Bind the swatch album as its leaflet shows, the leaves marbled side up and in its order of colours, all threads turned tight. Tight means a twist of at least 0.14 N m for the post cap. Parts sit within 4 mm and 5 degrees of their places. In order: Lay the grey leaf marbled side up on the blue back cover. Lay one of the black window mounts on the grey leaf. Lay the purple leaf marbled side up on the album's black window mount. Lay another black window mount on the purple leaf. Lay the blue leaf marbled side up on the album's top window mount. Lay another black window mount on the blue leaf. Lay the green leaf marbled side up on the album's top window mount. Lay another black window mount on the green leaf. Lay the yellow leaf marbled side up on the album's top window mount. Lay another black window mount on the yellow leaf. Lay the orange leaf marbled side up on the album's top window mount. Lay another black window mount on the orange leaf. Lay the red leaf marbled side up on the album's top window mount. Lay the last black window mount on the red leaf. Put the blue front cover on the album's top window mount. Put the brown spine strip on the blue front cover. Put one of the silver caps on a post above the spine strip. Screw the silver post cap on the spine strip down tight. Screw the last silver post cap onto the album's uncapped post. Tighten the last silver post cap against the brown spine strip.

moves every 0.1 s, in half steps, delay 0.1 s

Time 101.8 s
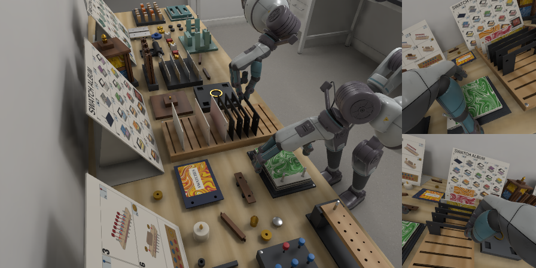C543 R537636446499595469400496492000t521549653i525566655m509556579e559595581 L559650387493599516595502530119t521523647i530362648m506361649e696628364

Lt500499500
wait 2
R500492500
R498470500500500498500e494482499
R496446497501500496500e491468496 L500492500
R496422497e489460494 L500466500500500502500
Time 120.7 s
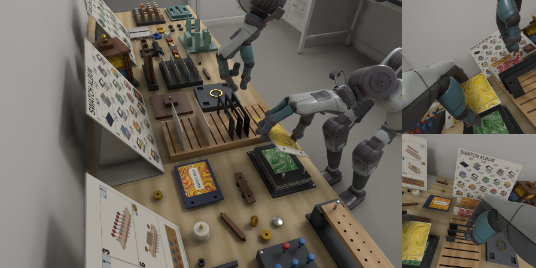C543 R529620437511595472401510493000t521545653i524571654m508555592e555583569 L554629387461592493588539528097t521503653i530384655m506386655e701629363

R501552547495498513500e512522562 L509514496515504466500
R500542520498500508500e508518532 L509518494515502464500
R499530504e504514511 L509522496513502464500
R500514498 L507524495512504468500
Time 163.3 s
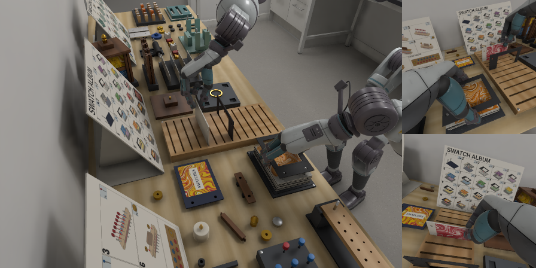C543 R498636434502595470400500492000t521545654i524571655m509554593e555586565 L560644386490593536596499528096t522500655i530378656m506389655e700627363

L503504505
L501504506
L497504506
hold
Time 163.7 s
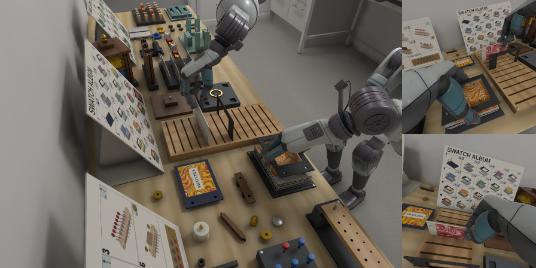C543 R498636434502595470400500492000t521545654i524571655m509554593e555586565 L560645387490593536596499528096t520499654i530378656m506389654e700628363

L495504503
L496506501
L498508498
L501510496
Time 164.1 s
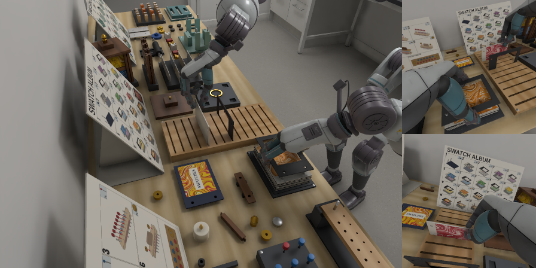C543 R498636434502595470400500492000t521545654i524571655m509554593e555586565 L559645387490593536596500528095t520500654i530378656m506390654e699628363

hold
hold
L500512500
L500516500
hold
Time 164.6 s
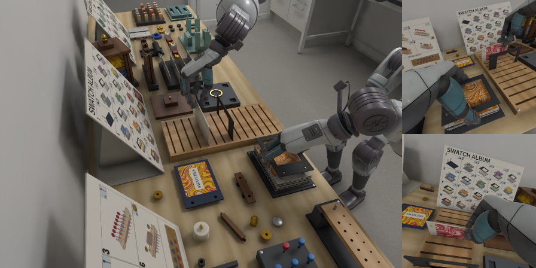C543 R498636434502595470400500492000t521545654i524571655m509554593e555586565 L559645387489593535596500528095t521500654i530378656m507390654e700628363

hold
hold
L500504498505500495500
L500494498507500495500t502486501m498500501
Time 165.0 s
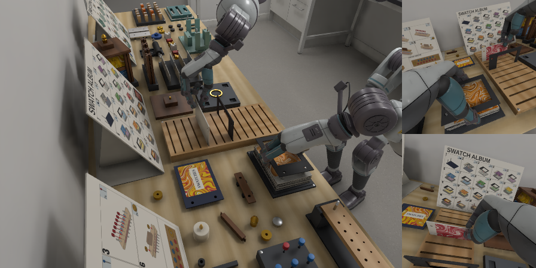C543 R498636434502595470400500492000t521545654i524571655m509554593e555586565 L560645387489593536596500528095t521499654i530378656m507389654e700628363

hold
L500502500
L500504500502500498500
L500504498
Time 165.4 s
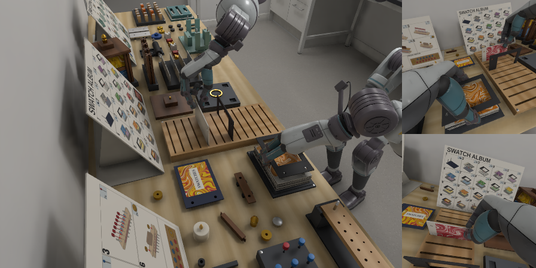C543 R498636434502595470400500492000t521545654i524571655m509554593e555586565 L560644387490592538596499528096t521499654i529378656m506389655e699628363

L502506498
hold
L502508502
L501508504
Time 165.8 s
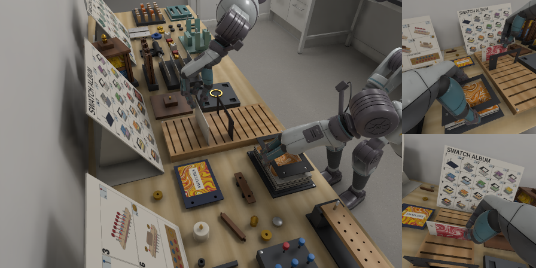C543 R498636434502595470400500492000t521545654i524571655m509554593e555586565 L560644387490592538596499528096t521499654i530378656m506388654e700628363

L499508504
L496508501m500503500
L498512500
L502514500
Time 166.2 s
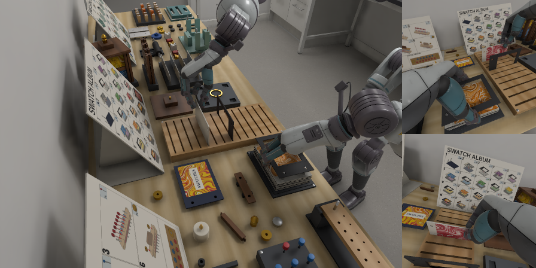C543 R498636434502595470400500492000t521545654i524571655m509554593e555586565 L559645387490592538596499528095t521499654i529378656m506390654e699628363

hold
hold
hold
L500504502501502496500
L502498502
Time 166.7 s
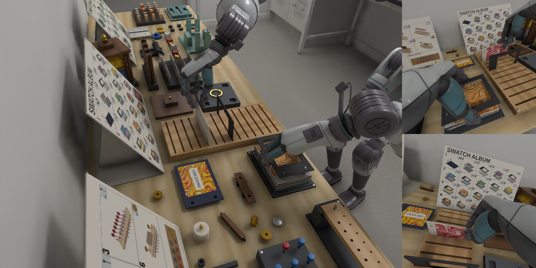C543 R498636434502595470400500492000t521545654i524571655m509554593e555586565 L560645387490592537596500527095t521499654i530378656m506389654e700628363

L500500502500500498500
L500502500
L501504496
L501504494
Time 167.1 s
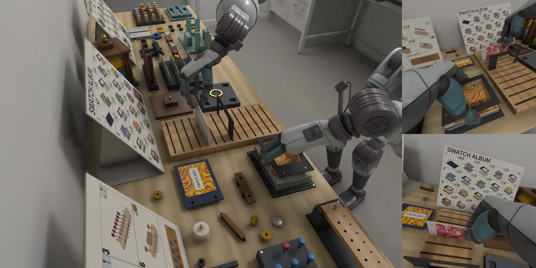C543 R498636434502595470400500492000t521545654i524571655m509554593e555586565 L560645387490592537596499527095t521499654i529378656m506389654e700628363

L503504494
L505506497
L506506501500500498500t499487501i500511502m499501501
L506506503
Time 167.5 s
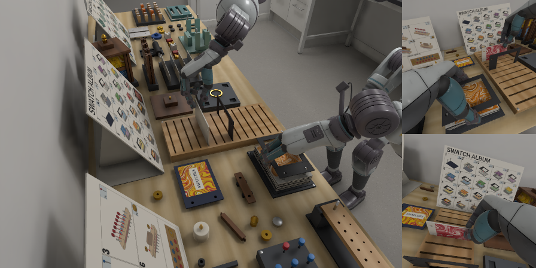C543 R498636434502595470400500492000t521545654i524571655m509554593e555586565 L560645386490592537596500527096t522499654i530378656m506389654e700628363

L503506505
L499508506t501486500i499513502m500505500
L496508507
L495508505
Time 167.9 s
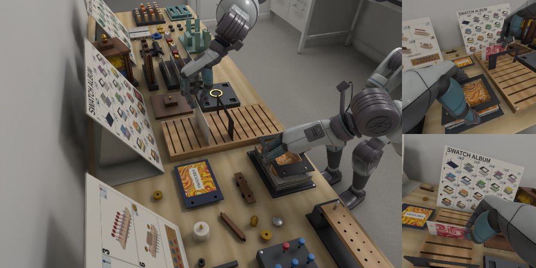C543 R498636434502595470400500492000t521545654i524571655m509554593e555586565 L560644387490592537596500527095t520499654i530379656m506389654e700628363

L493508503
L493508503t502487502i499509502m500502501
L494508499t501489501i499507501m500500501
L496508497t501490501i500506501m500498501
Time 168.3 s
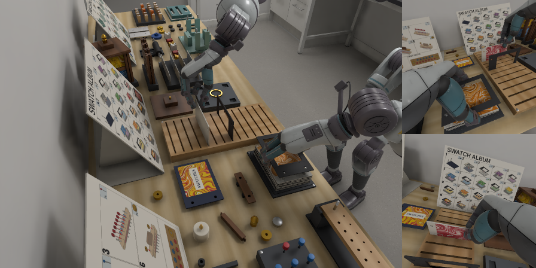C543 R498636434502595470400500492000t521545654i524571655m509554593e555586565 L559645387490592537596500528094t521500654i530379656m506391654e699628363

L497508495t501489501i500508501
L499508494
L502512498t500490501i500507501
L504514501t500491501i500506501
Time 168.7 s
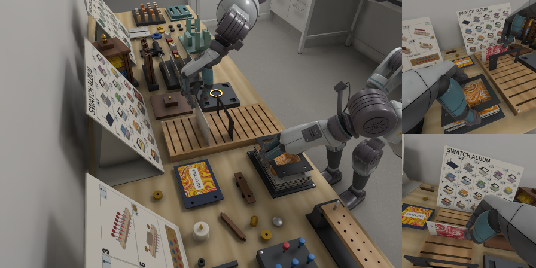C543 R498636434502595470400500492000t521545654i524571655m509554593e555586565 L559645387490592537596500527094t522500654i530380655m507391654e699628363

L504514501
Lt501492501
Lt501490501i499509501m499502501
Lt501489501
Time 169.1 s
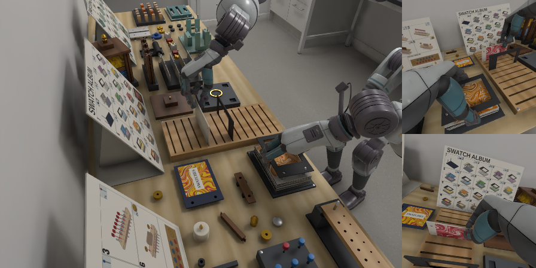C543 R498636434502595470400500492000t521545654i524571655m509554593e555586565 L560645387489592537596501527095t521500654i530379655m507390654e700628363

L500510500
L500504502
L500498502499498494500t501490501i500506501
Lt501491500
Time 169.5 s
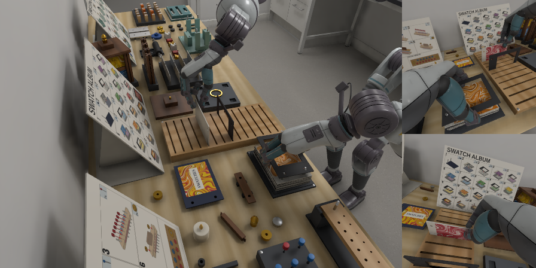C543 R498636434502595470400500492000t521545654i524571655m509554593e555586565 L560645387490592537596500527094t521499654i530380655m507390654e699628363

L500504500
L502506498t501493500i499505501m499501500
Lt501495501i499504501
L502508500t500497501i500503501m499500500
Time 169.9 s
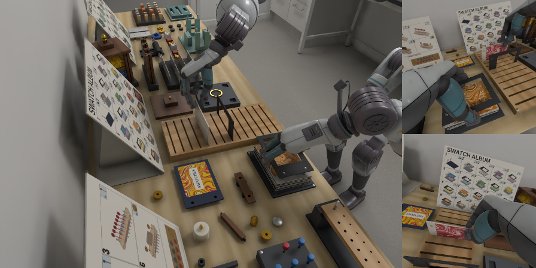C543 R498636434502595470400500492000t521545654i524571655m509554593e555586565 L560645387491593536596499528094t521499653i530379655m506389655e699628363

L500508502t500498501i500502501
L498508502m499500500
L496508501t500494501i500506501
L496510497t501489501i500509502m500502501
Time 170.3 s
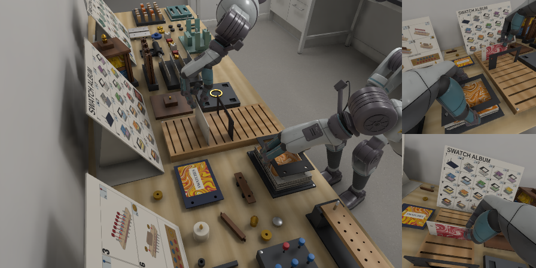C543 R498636434502595470400500492000t521545654i524571655m509554593e555586565 L560645387490593536596499528096t521500654i530378655m506390654e699628363

L499510496t501485501i499511502m500502501
L502512498
L502514500t501487501i499510501
L502514500t501488501i500508501
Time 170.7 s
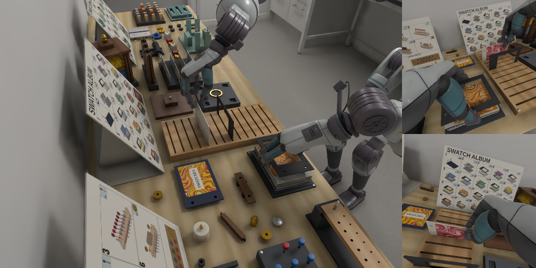C543 R498636434502595470400500492000t521545654i524571655m509554593e555586565 L559645387490593536596500528093t521499654i530379655m507391654e699628363

Lt501489501
Lt500491501i500506501m498500501
Lt500492501
L500512500t501493501i499505501
